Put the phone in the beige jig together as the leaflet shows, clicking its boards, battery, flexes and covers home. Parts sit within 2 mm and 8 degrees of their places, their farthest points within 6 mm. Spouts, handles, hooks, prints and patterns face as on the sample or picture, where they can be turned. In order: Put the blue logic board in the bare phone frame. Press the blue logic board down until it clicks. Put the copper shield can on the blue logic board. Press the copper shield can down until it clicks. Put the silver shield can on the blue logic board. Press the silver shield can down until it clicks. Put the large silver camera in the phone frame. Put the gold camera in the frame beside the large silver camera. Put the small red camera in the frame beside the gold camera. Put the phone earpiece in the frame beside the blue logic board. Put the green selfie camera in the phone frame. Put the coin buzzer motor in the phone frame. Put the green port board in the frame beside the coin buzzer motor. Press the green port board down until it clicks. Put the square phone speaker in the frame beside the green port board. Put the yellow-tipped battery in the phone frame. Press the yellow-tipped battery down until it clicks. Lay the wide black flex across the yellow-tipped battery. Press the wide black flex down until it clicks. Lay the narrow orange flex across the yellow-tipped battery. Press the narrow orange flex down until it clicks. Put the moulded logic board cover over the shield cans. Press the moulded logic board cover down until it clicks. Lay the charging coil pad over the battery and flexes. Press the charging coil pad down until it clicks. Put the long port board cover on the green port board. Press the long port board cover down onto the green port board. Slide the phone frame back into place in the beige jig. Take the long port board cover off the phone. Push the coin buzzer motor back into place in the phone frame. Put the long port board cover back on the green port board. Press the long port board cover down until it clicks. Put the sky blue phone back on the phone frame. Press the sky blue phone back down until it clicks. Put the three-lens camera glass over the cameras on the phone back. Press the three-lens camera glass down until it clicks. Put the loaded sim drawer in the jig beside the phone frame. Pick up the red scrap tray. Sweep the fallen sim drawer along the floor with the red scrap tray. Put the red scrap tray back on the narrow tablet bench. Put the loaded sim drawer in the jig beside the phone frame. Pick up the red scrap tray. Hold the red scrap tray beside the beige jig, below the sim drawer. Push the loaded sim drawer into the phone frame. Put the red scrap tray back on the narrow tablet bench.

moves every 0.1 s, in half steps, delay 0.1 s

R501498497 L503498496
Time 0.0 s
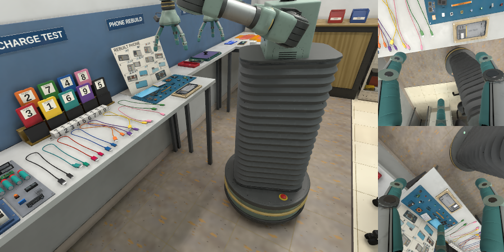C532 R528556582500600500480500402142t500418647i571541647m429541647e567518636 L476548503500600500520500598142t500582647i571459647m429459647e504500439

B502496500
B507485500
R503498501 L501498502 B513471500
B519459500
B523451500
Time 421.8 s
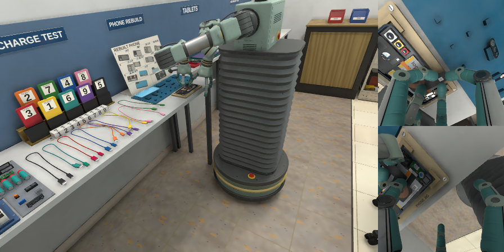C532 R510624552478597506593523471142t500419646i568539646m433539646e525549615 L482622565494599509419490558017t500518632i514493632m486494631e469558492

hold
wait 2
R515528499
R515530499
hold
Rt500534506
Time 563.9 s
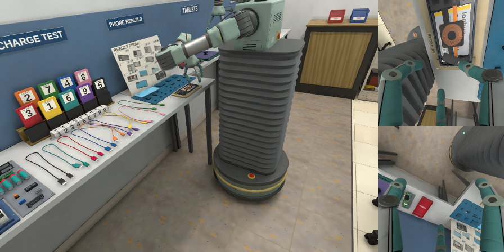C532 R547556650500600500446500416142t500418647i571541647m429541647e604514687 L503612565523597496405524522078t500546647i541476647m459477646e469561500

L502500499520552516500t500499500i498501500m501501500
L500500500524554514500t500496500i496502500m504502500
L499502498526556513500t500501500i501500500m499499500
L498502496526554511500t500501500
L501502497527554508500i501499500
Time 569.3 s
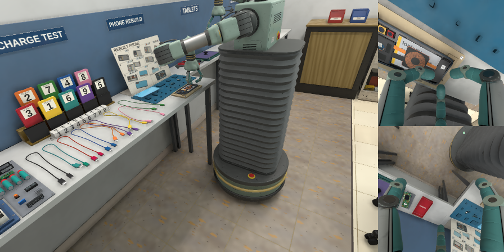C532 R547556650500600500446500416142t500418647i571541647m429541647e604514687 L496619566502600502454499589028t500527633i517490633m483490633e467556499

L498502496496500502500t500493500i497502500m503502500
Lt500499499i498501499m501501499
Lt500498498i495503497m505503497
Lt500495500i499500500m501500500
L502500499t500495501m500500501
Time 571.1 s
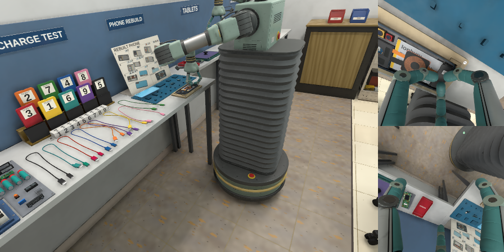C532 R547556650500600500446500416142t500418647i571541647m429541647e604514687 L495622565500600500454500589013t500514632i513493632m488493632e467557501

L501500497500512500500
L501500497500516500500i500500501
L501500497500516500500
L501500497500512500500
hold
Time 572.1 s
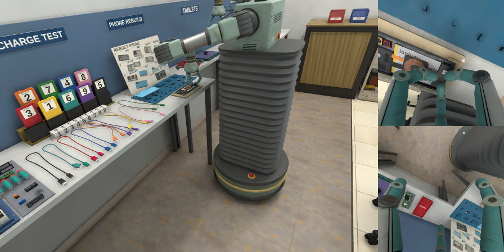C532 R547556650500600500446500416142t500418647i571541647m429541647e604514687 L495622565500600500464500593016t500516633i514492633m486492633e467555501

L501470497t500506500i506496500m493496500
L501478497t500499500i501500500m499500500
hold
hold
L502498499m501500500
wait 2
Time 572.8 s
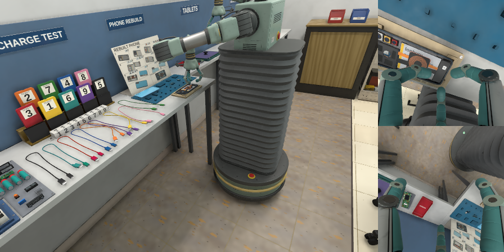C532 R547556650500600500446500416142t500418647i571541647m429541647e604514687 L495618565500600500464500593041t500528633i525486633m475486633e466553502

L503484494t500505502i507496505m493496505
L507474487497500499500t500510509i514492514m486492514
L509474475492500498500t500515513i513492513m487492513
L514488463486500496500
L516496455484500493500
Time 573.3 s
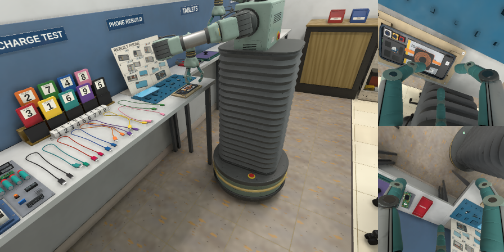C532 R547556650500600500446500416142t500418647i571541647m429541647e604514687 L496614562501600497464503593070t500541644i538478646m462478646e466550501

L517500456485500494500
L513506465488500495500t500501500
L509514479492500498500t500501500
L506518490
L503518496
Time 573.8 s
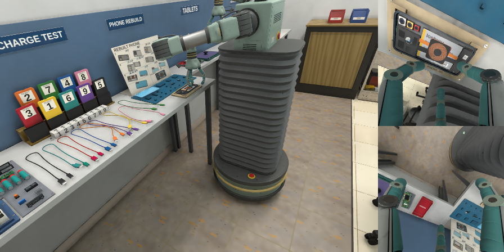C532 R547556650500600500446500416142t500418647i571541647m429541647e604514687 L499616554505599487464514592074t500545647i539477647m461477647e466550499

L504518498
L503522496
L503528494t500503501
L505530493t500504501
L506530490t500506502
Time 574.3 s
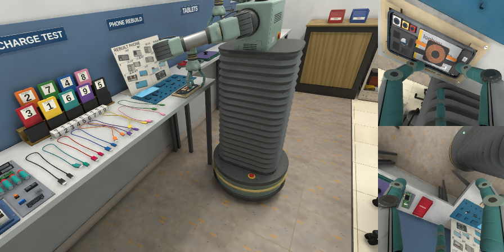C532 R547556650500600500446500416142t500418647i571541647m429541647e604514687 L499618555503599490464510593071t500541645i539477647m461477647e466552498

L506526490t500507503
L503512489t500508503
L504498491t500509504
L502488492t500509504
L500480496t500508503
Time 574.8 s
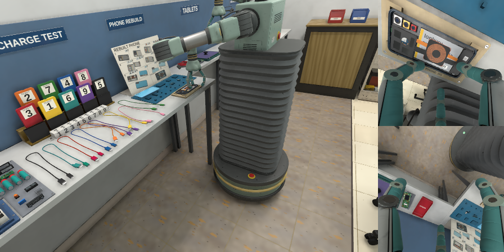C532 R547556650500600500446500416142t500418647i571541647m429541647e604514687 L499618555503599490464510593073t500543646i539477647m461477647e466552498

L499482498t500507501
Lt500499499
Lt500496498
L502496499t500495499
Lt500497499
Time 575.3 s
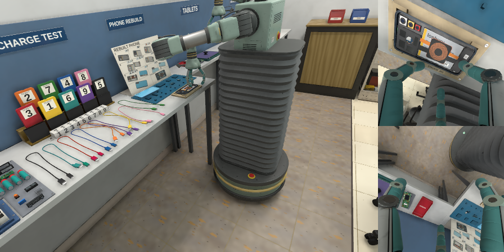C532 R547556650500600500446500416142t500418647i571541647m429541647e604514687 L499615554505599487464514592075t500547647i539477647m461477647e466550499

L502496499t500503500i504498500m495498500
L502490499t500513500i512493500m488494500
L502484499t500521500i518489500m481490500
L502478499t500525500i522487500m478487500
L501480497t500524499i522487499m478487499
L501486497
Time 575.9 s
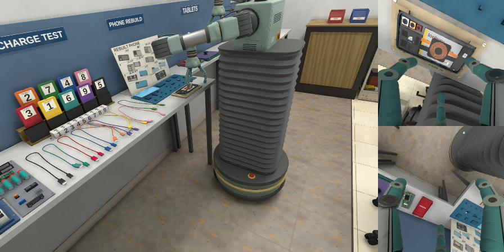C532 R547556650500600500446500416142t500418647i571541647m429541647e604514687 L499613554505599487464514592115t500566647i556467647m444468647e466548499

hold
Li502499500m498499500
L502498499
hold
hold
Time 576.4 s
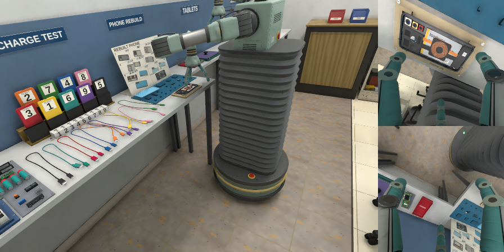C532 R547556650500600500446500416142t500418647i571541647m429541647e604514687 L499611554505599487464514592142t500582646i571459646m429459646e465547499

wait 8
L484498500500492500500t500495500i496502500m504502500
L464498501503484501500t500487500i490506500m511506500
L438498504504474503500t500488500i490506500
L420500503504466503500t500490500i491506500m510506500
L401500506505456504500t500494500i491506500m510506500
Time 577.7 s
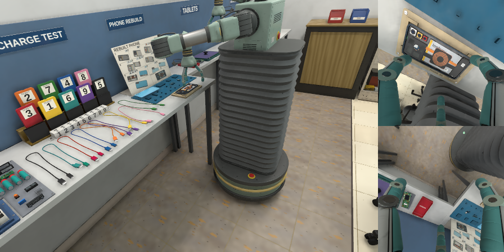C532 R547556650500600500446500416142t500418647i571541647m429541647e604514687 L491611555506599489454512588124t500570647i561465647m439465647e466547496

L389500506506450503500t500495500i490506500m510506500
L382500510507448505500t500496500i490505500m510506500
L381500508506448506500t500494500i490505500m510506500
L382504510504450507500t500493500i490506500m510506500
L384506509504450507500t500492500i496502500m504502500
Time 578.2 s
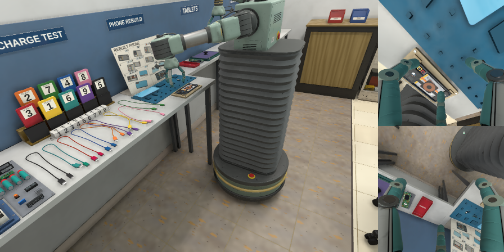C532 R547556650500600500446500416142t500418647i571541647m429541647e604514687 L465612557506600496423508563096t500561647i547473647m454474647e467547490

L384508509504450507500t500491500i496502500m504502500
L386508508504450507500t500491500i497502500
L395508508502454508500t500502500m503502500
L408506507502458508500t500498500i491505499m508505499
L430504506501468506500i499501500m501501500
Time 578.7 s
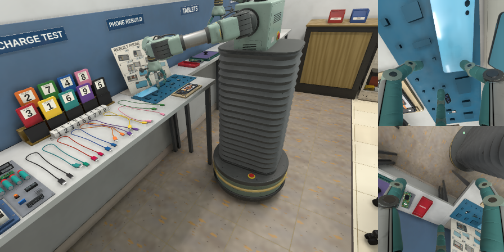C532 R547556650500600500446500416142t500418647i571541647m429541647e604514687 L440614560503600499405503531081t500551647i541476647m459476647e466548495

L450500505500478504500t500493499i496502499m504502499
L474498503500488504500t500496500i503498500m496498500
Lt500498500m497498500
hold
Li502499500
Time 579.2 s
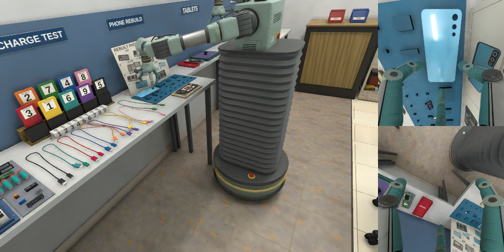C532 R547556650500600500446500416142t500418647i571541647m429541647e604514687 L429615561500600500401500515076t500547646i539477646m460477646e465549501

hold
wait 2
L500510496
L499520494
L499526494
L501520497
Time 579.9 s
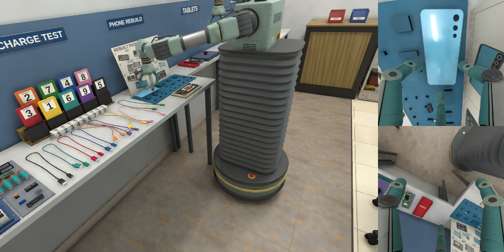C532 R547556650500600500446500416142t500418647i571541647m429541647e604514687 L428617560500600500401500515077t500547646i540476646m460477646e466550500

L502512499
hold
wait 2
Lt500495500i496503500m504502500
hold
Lt500495500i496503500m504503500
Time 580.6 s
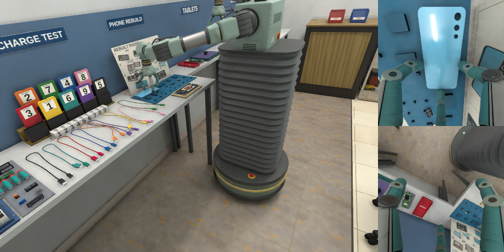C532 R547556650500600500446500416142t500418647i571541647m429541647e604514687 L428620560500600500401500515076t500546647i540477646m460477646e466552501

Lt500495500i496502500m504503500
Lt500495500i496502500m504503500
Lt500499500i499500500m504502500
Lt500497499i497502499
Lt500494499i492505499m508504499
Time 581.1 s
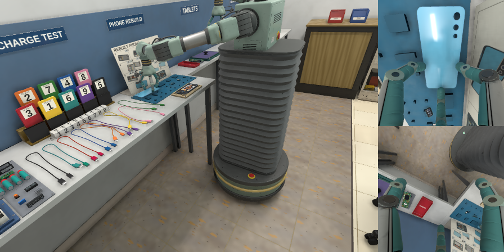C532 R547556650500600500446500416142t500418647i571541647m429541647e604514687 L428620560500600500401500515068t500542647i537479647m464479647e466551501

hold
Lt500494499
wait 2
L501496497
L501494497
L501488497
L502480499
L502474499
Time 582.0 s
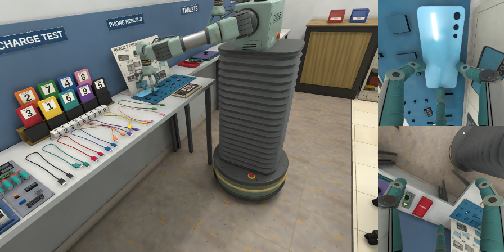C532 R547556650500600500446500416142t500418647i571541647m429541647e604514687 L428620560500600500401500515067t500541647i536479647m464479647e466551501

L504474498
L504482498
hold
hold
hold
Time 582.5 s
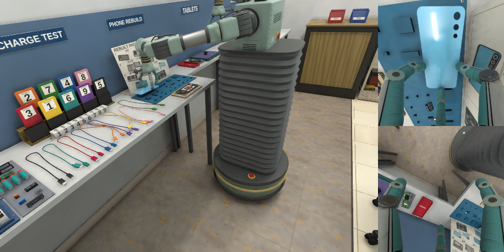C532 R547556650500600500446500416142t500418647i571541647m429541647e604514687 L428616560500600500401500515067t500541647i536479647m464479647e466549500

L521496500
L541492500500498500500
L570490498
L589488497500496500500
L609488495500496500500
L622488497502494499500
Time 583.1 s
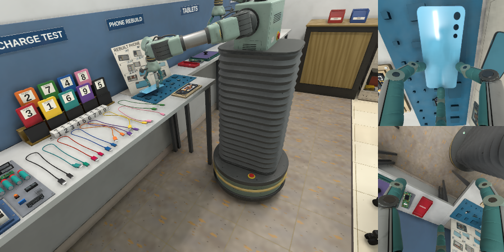C532 R547556650500600500446500416142t500418647i571541647m429541647e604514687 L437615560500600500401500514067t500541647i536479647m464479647e466549495

L626492497501494497500
L628496496499494498500
L629504498499494498500
L626508497
L617510497500496500500
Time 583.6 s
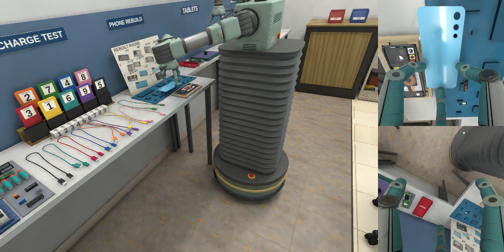C532 R547556650500600500446500416142t500418647i571541647m429541647e604514687 L465613559499600500400499509067t500541647i536479647m464479647e468552489

L603508496500496500500
L581506499e504530520
L558504498501496497500
L531502499
hold
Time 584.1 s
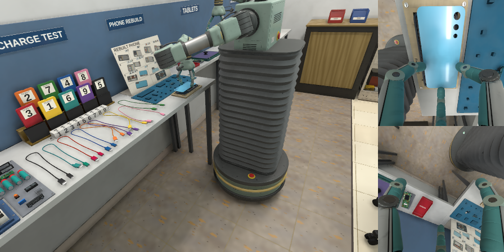C532 R547556650500600500446500416142t500418647i571541647m429541647e604514687 L489616559499600500400499506067t500541647i536479647m464479647e469558492

L504498498
hold
hold
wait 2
L499504498
L499510498
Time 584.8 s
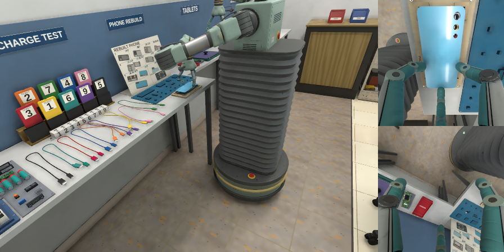C532 R547556650500600500446500416142t500418647i571541647m429541647e604514687 L491616559500600500400500505067t500541647i536479647m464479647e469559492

L501512497
L501508497
L502504499
hold
hold
